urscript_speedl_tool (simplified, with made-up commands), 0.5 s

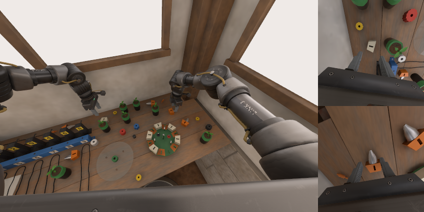R 123 645 525, 0 100 0, 29 0 -96, 50. L -410 564 432, 0 100 -1, 13 -1 -99, 50. Base. Head -3 50. Camera 1525, 0 77 64, 100 0 0

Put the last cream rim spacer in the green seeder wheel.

right: speedl(in_tool([0.000, 0.000, 0.000, 0.00, 0.00, 0.00]), a=5)
right: rq_move(139)
left: speedl(in_tool([0.000, -0.001, 0.039, 0.02, 0.00, 0.00]), a=5)
left: rq_move(139)
set_base([0.000, 0.000, 0.000])
set_head([0.00, 0.00])
